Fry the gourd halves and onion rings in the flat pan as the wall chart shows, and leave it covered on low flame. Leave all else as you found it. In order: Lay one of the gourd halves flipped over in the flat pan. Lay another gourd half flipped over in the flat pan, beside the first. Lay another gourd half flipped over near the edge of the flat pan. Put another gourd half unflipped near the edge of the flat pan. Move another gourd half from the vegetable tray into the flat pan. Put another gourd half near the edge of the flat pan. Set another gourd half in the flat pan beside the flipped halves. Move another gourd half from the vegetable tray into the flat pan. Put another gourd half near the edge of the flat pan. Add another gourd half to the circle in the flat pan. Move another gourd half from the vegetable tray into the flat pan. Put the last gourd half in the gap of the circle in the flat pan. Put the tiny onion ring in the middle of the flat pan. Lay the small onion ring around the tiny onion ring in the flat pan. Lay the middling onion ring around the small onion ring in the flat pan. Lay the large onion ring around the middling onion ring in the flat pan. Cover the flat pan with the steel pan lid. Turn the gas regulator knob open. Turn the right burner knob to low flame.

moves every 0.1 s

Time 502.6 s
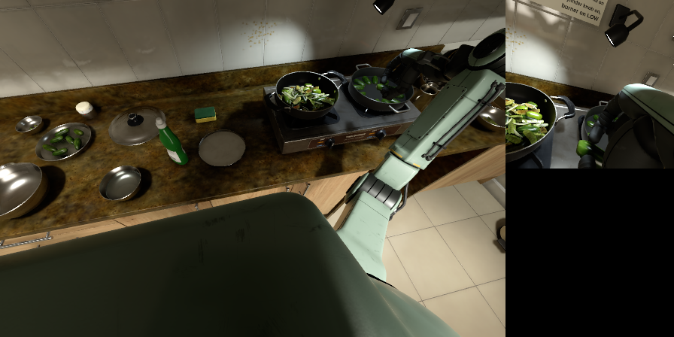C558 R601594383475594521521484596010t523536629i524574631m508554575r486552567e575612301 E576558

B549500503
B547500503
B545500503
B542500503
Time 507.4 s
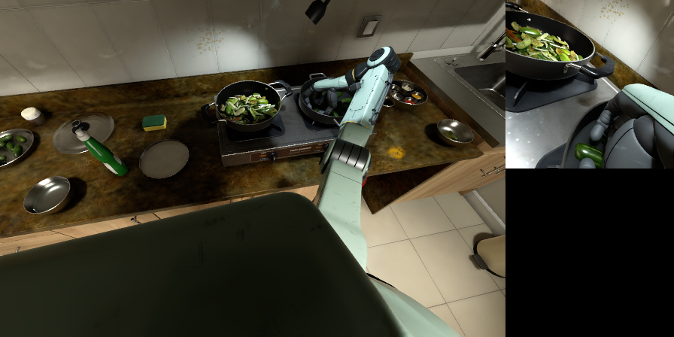C558 R562635402481597482432500573016t522531629i523580631m508553581r486550572e558601320 E576558

R500499500m500500507r501499506
R500492500m500500505r500499506
R500484500r500499504
R500475499502500501500m500500502r500499502
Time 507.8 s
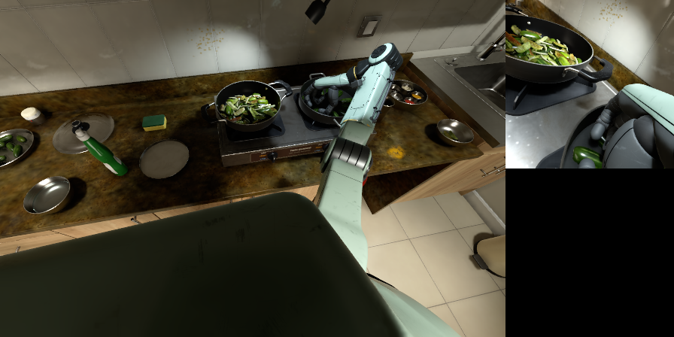C558 R562631402481597482432500573016t522532629i523581631m508552589r486549579e559599320 E576558

R501468499503500502500
R501457499504500503500r500500501
R501452499505500504500
R501468498503500503500
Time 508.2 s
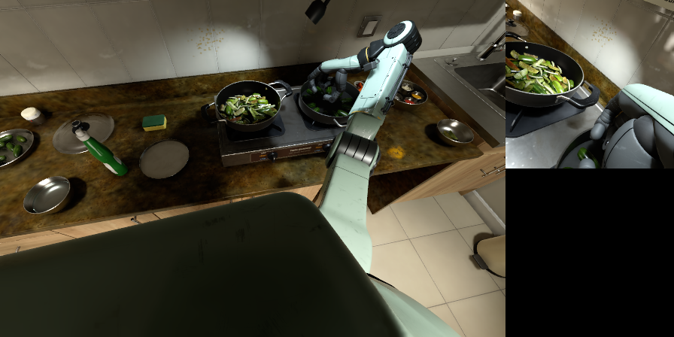C558 R562614402477597489432493573016t522532629i523581631m508552589r487549580e561595321 E576558

R500489499
hold
hold
hold
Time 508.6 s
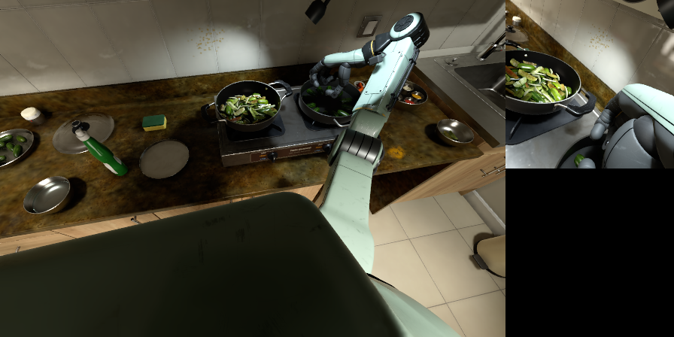C558 R562611402476596489432491573016t522532629i523581631m508552589r487549580e562594321 E576558

hold
Rt500500501i500501502
Rt501493510i498510512
Rt501477519i497526518
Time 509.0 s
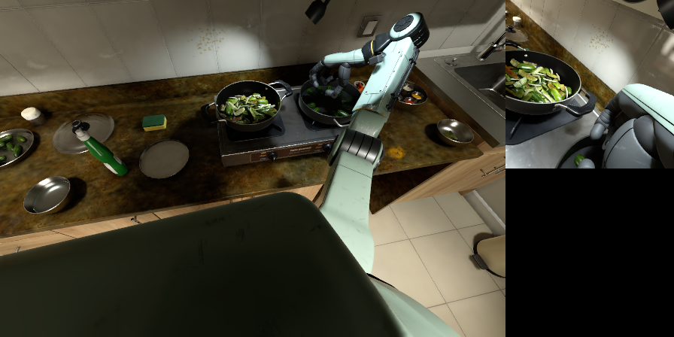C558 R562611402476596489432491573019t522530632i522584636m508552589r487549580e562594321 E576558

Rt501464517i497535514
Rt498466508i499528505
Rt497479501
Rt497492499i501507499
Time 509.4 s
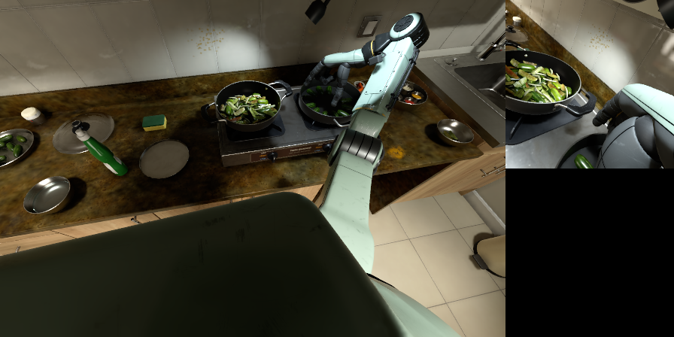C558 R562611402476596489432491573077t521491648i519621649m508552589r487549580e562594321 E576558

Rt498496499
hold
hold
hold
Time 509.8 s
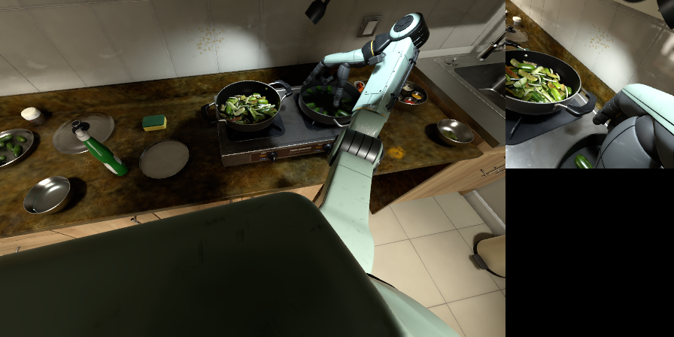C558 R562611402476596489432491573082t519487648i520623649m508552589r487549580e562594321 E576558

R501491498504505499500t500503501i499496501
R502481496508510497500t500507501i499493501
R502477494509511496500t500510501i499491500
R502475493510512496500t500510500i500493499
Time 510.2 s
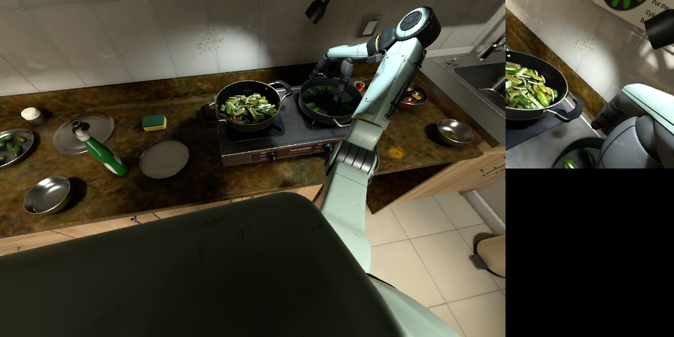C557 R563603401480598503442486580067t520496649i519612651m508552589r487549580e561601318 E576558

R502474492511514497500t500510500
R502473491511515497500t500510500i500495499
R502470490512515496500t500511500i500492500
R501472490512514496500t500511500i500490500
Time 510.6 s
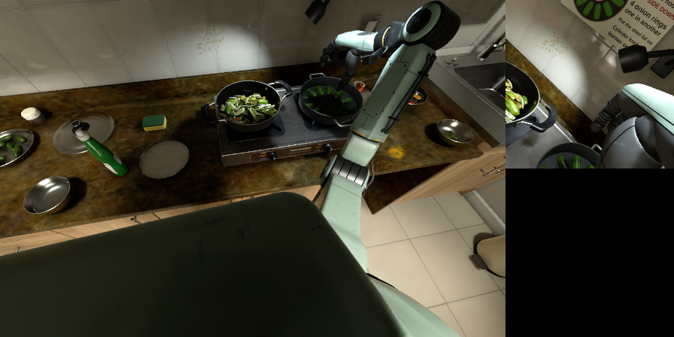C558 R565590398489596525461473588051t520509649i519604650m508552589r487549580e560610314 E576558

R500484494507508498500t500511500i500489500
Rt500510500i500489500
Rt500510500i500489500
Rt500509500i500489500
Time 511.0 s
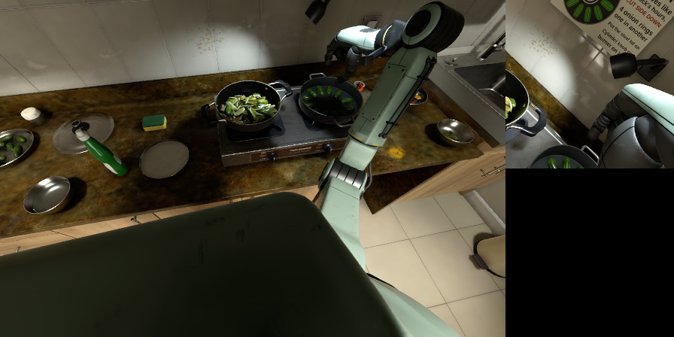C558 R565588397491595529464470588031t519521649i519590650m508552589r487549580e560612312 E576558

Rt500509500i500494500
Rt500507500i500495500
Rt500503500i500496500
Rt500499500i500499500
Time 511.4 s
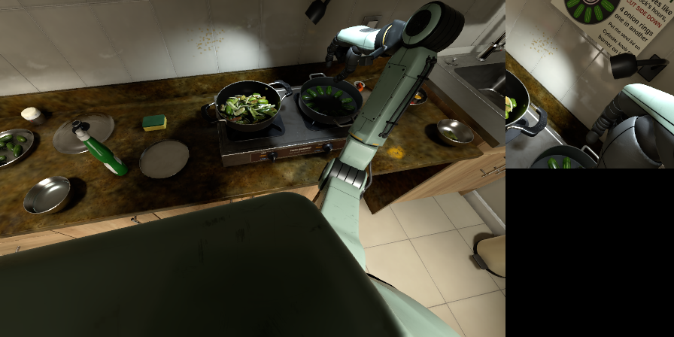C558 R565588397491595529464470588021t519529649i520584650m508552589r487549580e560612313 E576558

Rt500499500i500499500
Rt500502500i500498500
Rt501509498i501491498m500500498r500500498
Rt500501500i500499500m500500499r500499500
Rt500499500m500500501
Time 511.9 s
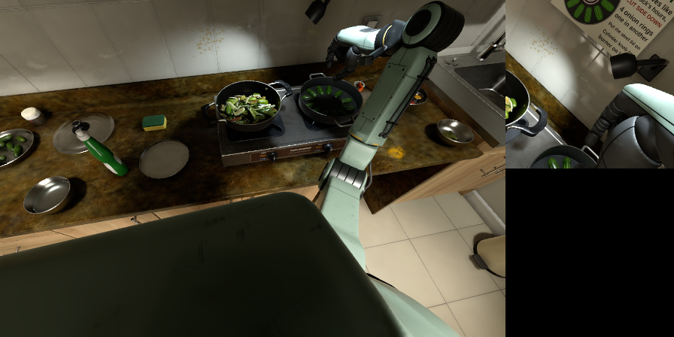C558 R565588397491595529464470588014t520533648i520579649m508552588r487548579e560612313 E576558

Ri499503501r500500501
Rt500499500
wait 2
B497500500
B494500500
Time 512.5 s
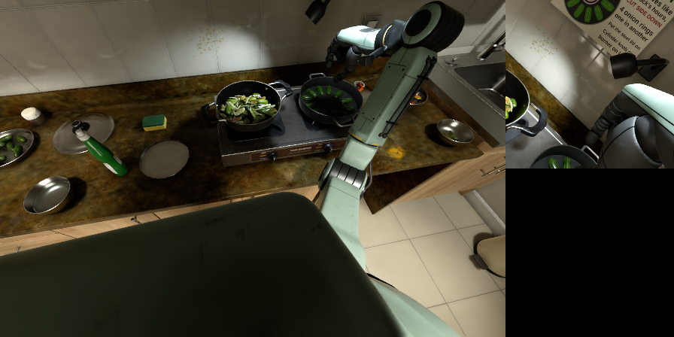C558 R565588397491595529464470588018t519530648i520583650m508552590r487548580e559612313 E576558

B490500500
B487500500
B485500499
B482500499
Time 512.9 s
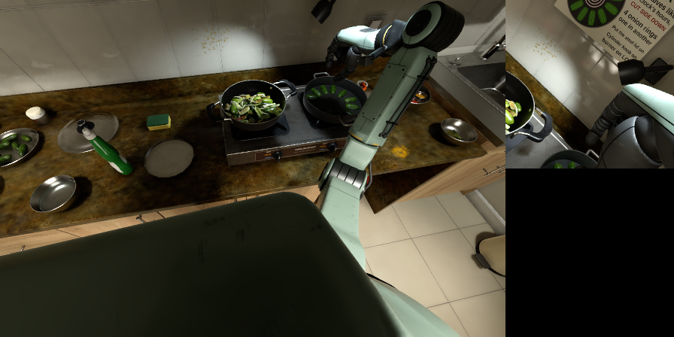C558 R565588397491595529464470588018t519530648i520583650m508552590r487548580e560612313 E576558

B479500499
B476500499
B473500498
B470500498
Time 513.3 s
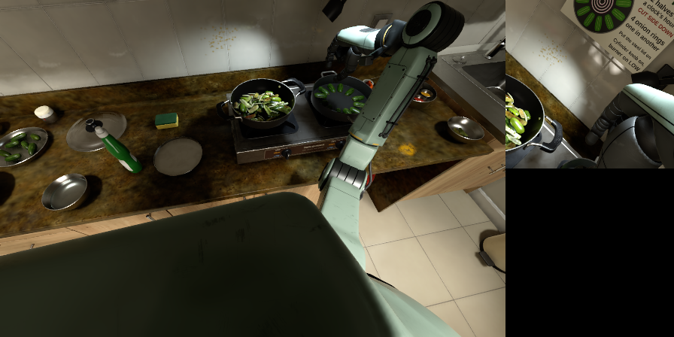C558 R565588397491595529464470588018t519530648i520583650m508552590r487548580e560612313 E576558

B468500498
B466500499
B463500498
B460500498
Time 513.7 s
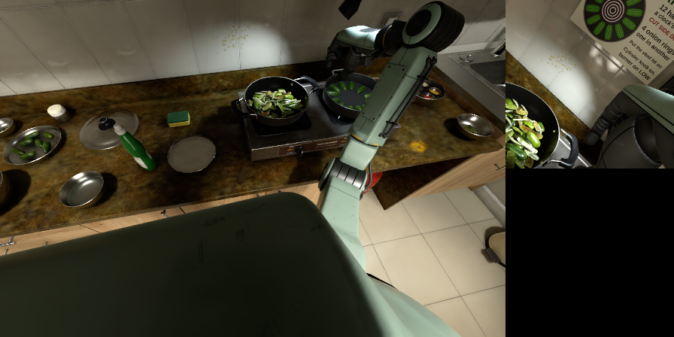C558 R565588397491595529464470588018t519530648i520583650m508552590r487548580e559612313 E576558

B457500498
B456500498
B453500498
B451500498
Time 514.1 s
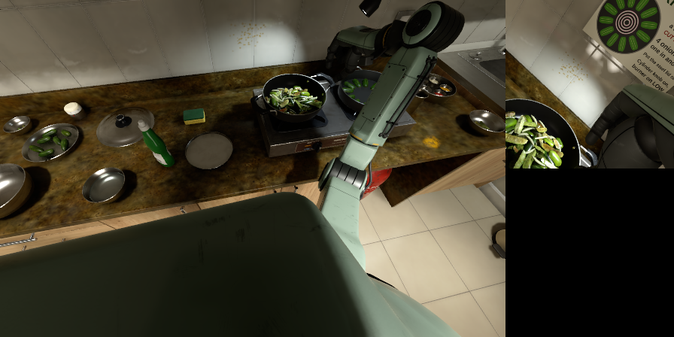C558 R565588397491595529464470588018t519530648i520583650m508552590r487548580e557612312 E576558

B449500498
B447500497
B445500497
B444500497
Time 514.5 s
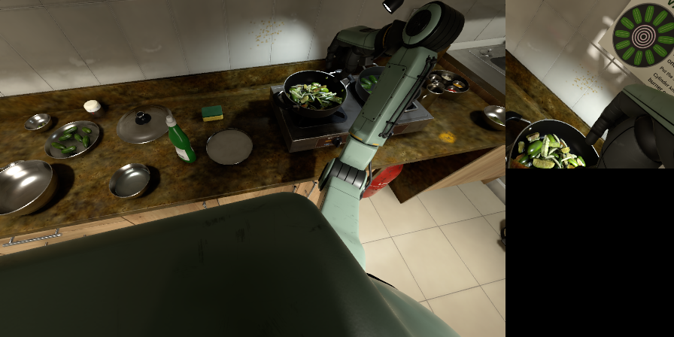C558 R565588397491595529464470588018t519530648i520583650m508552590r487548580e557612312 E576558

B442500497
B440500497
B439500497
B438500497
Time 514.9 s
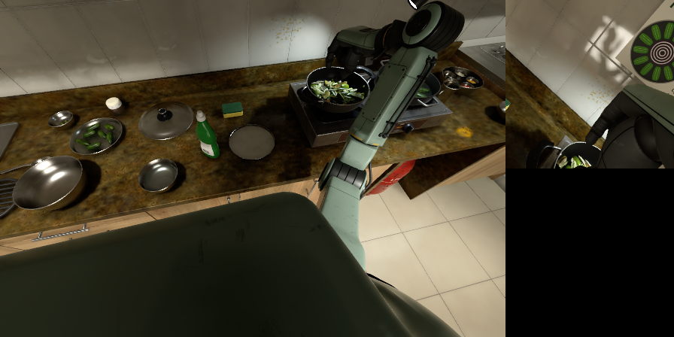C558 R565588397491595529464470588018t519530648i520583650m508552590r487548580e560612313 E576558

B436500497
B436500497
B435500497
B434500497
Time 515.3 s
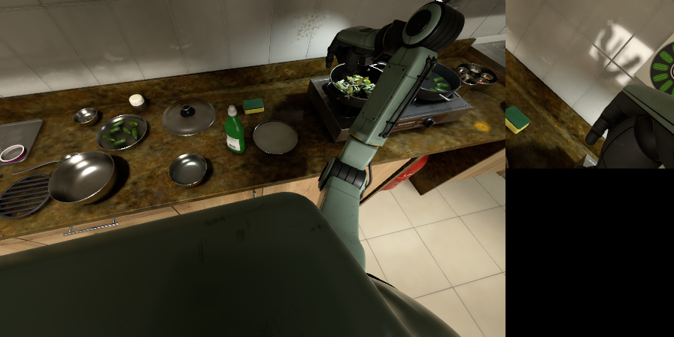C558 R565588397491595529464470588018t519530648i520583650m508552590r487548580e560612313 E576558

B433501497
B432501496
B432500498
B432500499
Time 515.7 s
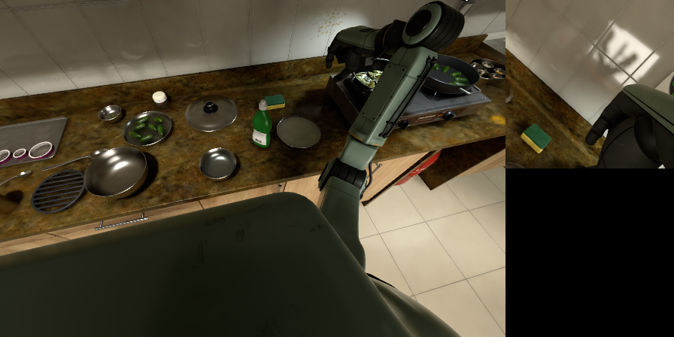C557 R565588397491595529464470588019t519530648i520583650m508552590r487548580e560612313 E576558

B432500497
B432500497
B432500497
B432500497
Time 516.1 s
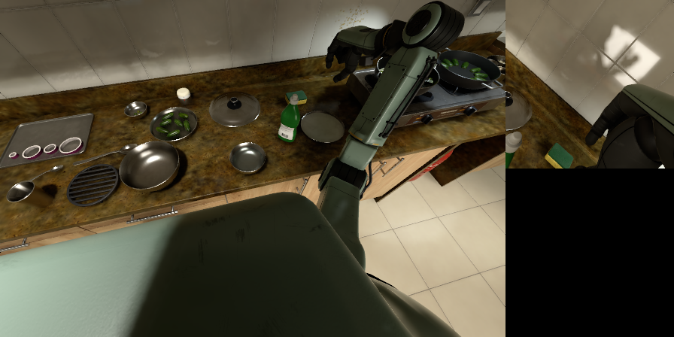C558 R565588397491595529464470588019t519530648i520583650m508552590r487548580e560612313 E576558

B433501496
B434501497
B434500498
B434500499
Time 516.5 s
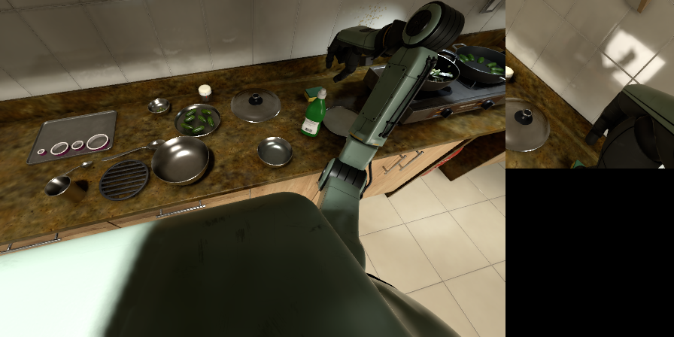C557 R565588397491595529464470588019t519530648i520583650m508552590r487548580e559612313 E576558

B436500497
B437500497
B438500497
B439500497
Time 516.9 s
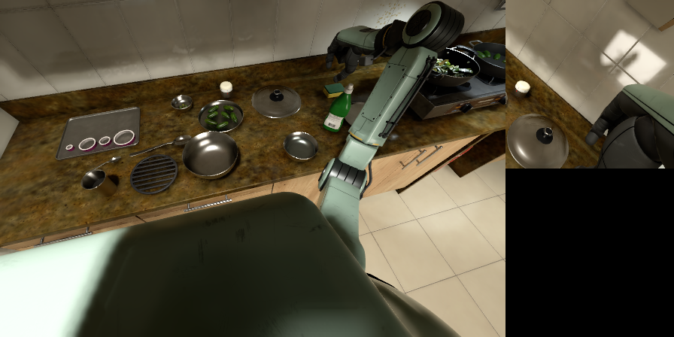C558 R565588397491595529464470588019t519530648i520583650m508552590r487548580e560612313 E576558

B441500497
B442500497
B443500497
B445500497
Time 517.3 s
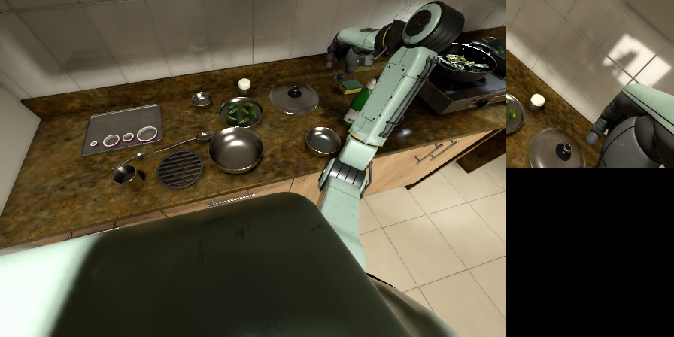C558 R565588397491595529464470588019t519530648i520583650m508552590r487548580e560612313 E576558

B448500498
B450500498
B452500498
B453500498
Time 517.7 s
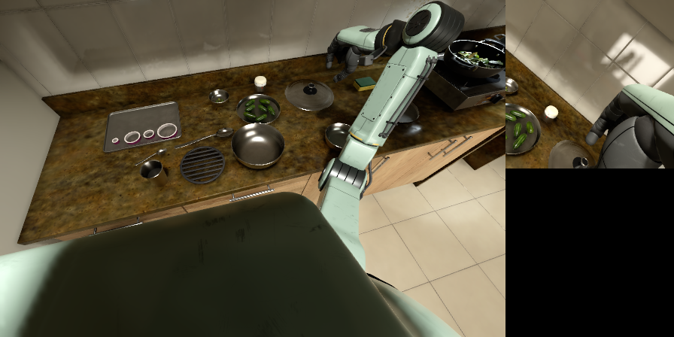C558 R565588397491595529464470588019t519530648i520583650m508552590r487548580e560612313 E576558

B455500498
B458500498
B461500498
B463500498
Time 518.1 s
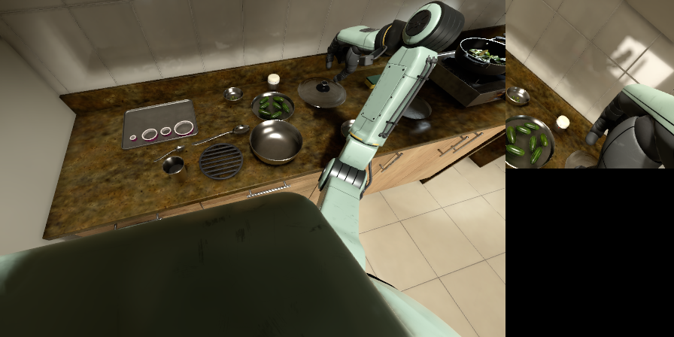C557 R565588397491595529464470588019t519530648i520583650m508552590r487548580e560612313 E576558

B466500498
B469500498
B471500499
B473500499
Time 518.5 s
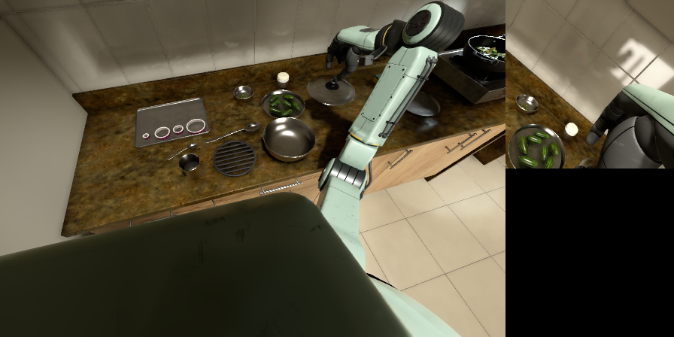C558 R565588397491595529464470588019t519530648i520583650m508552590r487548580e560612313 E576558

B476500499
B479500499
B482500499
B485500499
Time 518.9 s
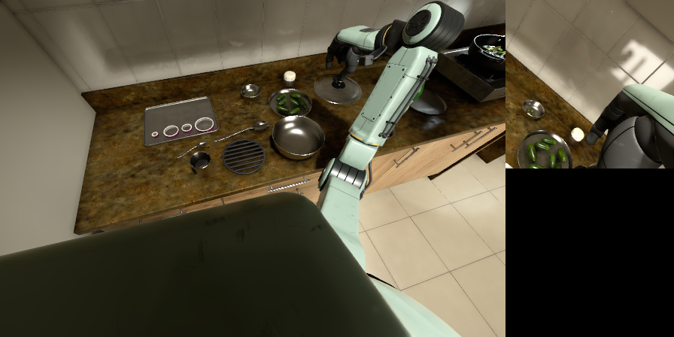C558 R565588397491595529464470588019t519530648i520583650m508552590r487548580e560612313 E576558

B489500500
B492500500
B494500500
hold
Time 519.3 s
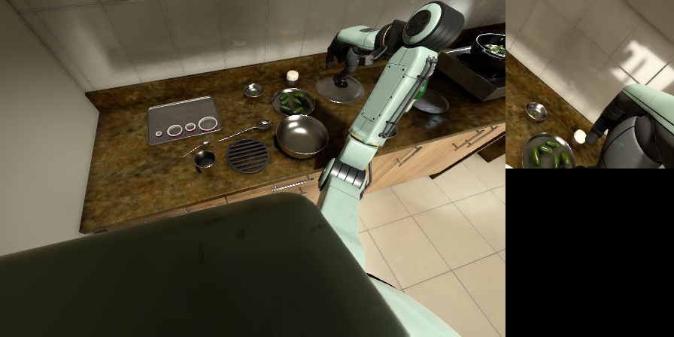C558 R565588397491595529464470588019t519530648i520583650m508552590r487548580e560612313 E576558

hold
hold
R498501500
R481507502499498500500
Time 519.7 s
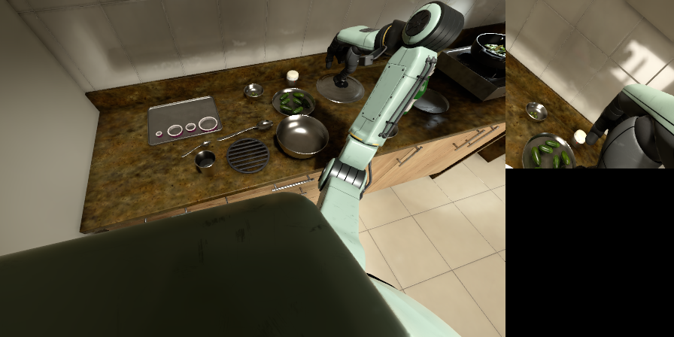C558 R564588397491595529464470588019t519530648i520583650m508552590r487548580e559612313 E576558

R462513503498496499500
R448518505497495498500
R442520506496494498500
R440521505496494499500
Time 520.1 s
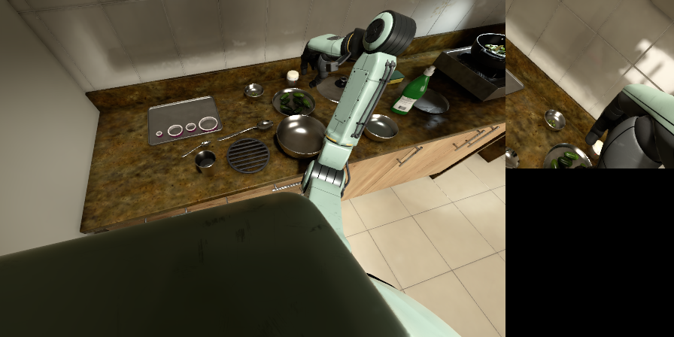C558 R544595399491597524457475587019t519530648i520583650m508552590r487548580e547617315 E576558

R440521505497494499500
R440521504497494499500
R440521504497493499500
R440522505496493499500
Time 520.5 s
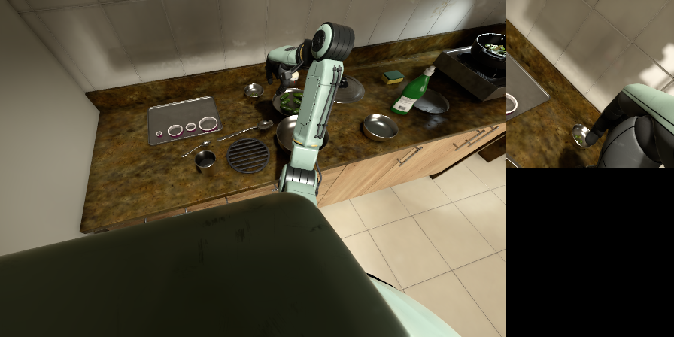C558 R517605401491598518449480583019t519530648i520583650m508552590r487548580e531623316 E576558

R440521505496494499500
R440520504497495499500
R440521503498494499500
R440521503498494498500
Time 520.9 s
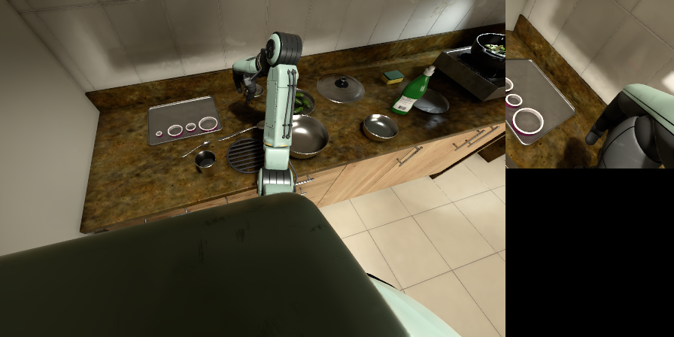C558 R491614403492599512441485579019t519530648i520583650m508552590r487548580e516625316 E576558

R440521503497494498500
R440521503498495499500
R440521502498495499500
R440521501498495499500
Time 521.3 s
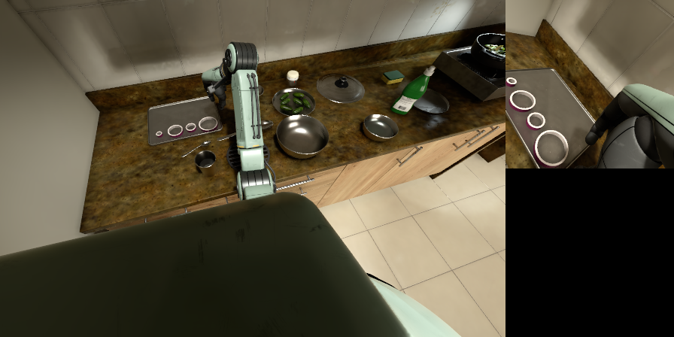C558 R464624404494600507434491574019t519530648i520583650m508552590r487548580e501625315 E576558

R440520501498495499500
R440521502499495499500
R440521502499495499500
R440521501499495499500
